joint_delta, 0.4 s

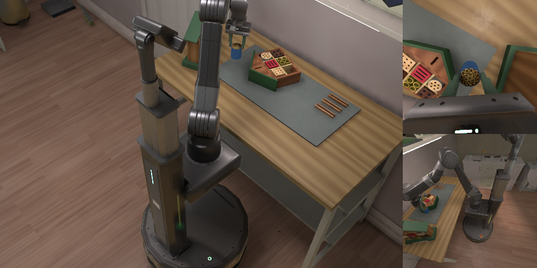R joints -37 33 77 0 71 6, 508 261 160, 0 0 -100, -52 85 0, 49. Torso joints 379. Base. Camera -717 -841 1387, 44 49 -75, 74 -67 0

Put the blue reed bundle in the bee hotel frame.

R604512468497523425495 B500500500
